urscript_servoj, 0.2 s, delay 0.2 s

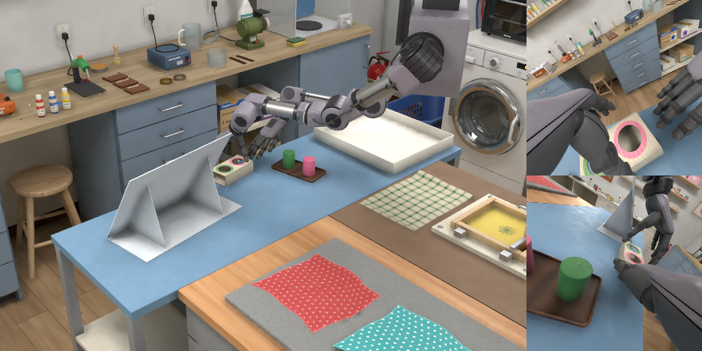R joints 21 -9 76 25 -78 -50, 539 -98 21, -9 9 -99, 60 80 2, 28, tips 55 104 74, 30 141 100, 5 153 101, -20 145 98, -44 122 86. L joints 42 -16 48 6 -61 -20, 660 40 77, -11 -9 -99, -88 48 6, 96, tips 14 13 123, 26 -105 124, 5 -106 126, -16 -107 122, -39 -99 105. Torso joints 661. Base. Camera 62 2159 1212, 20 -85 -49, -97 -22 0
servoj([0.3623, -0.1504, 1.3348, 0.4445, -1.3603, -0.8729]) # right
rq_move(179) # right
set_thumb([0.055, 0.104, 0.074]) # right
set_index([0.030, 0.141, 0.100]) # right
set_middle([0.005, 0.153, 0.101]) # right
set_ring([-0.020, 0.145, 0.098]) # right
set_little([-0.044, 0.122, 0.086]) # right
servoj([0.7307, -0.2852, 0.8368, 0.1006, -1.0669, -0.3410]) # left
rq_move(0) # left
set_thumb([0.014, 0.013, 0.123]) # left
set_index([0.026, -0.105, 0.124]) # left
set_middle([0.005, -0.106, 0.126]) # left
set_ring([-0.016, -0.107, 0.122]) # left
set_little([-0.039, -0.099, 0.105]) # left
set_torso([0.661])
set_base([0.000, 0.000, 0.0000])

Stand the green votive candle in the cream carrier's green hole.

servoj([0.3606, -0.1461, 1.3381, 0.4469, -1.3628, -0.8732]) # right
set_thumb([0.056, 0.104, 0.075]) # right
set_index([0.030, 0.144, 0.096]) # right
set_middle([0.005, 0.154, 0.101]) # right
set_ring([-0.020, 0.144, 0.097]) # right
set_little([-0.044, 0.122, 0.085]) # right
servoj([0.7296, -0.2885, 0.8357, 0.0990, -1.0647, -0.3391]) # left
set_index([0.026, -0.105, 0.125]) # left
set_ring([-0.016, -0.106, 0.122]) # left
set_little([-0.040, -0.102, 0.103]) # left
set_base([-0.007, -0.029, -0.0365])
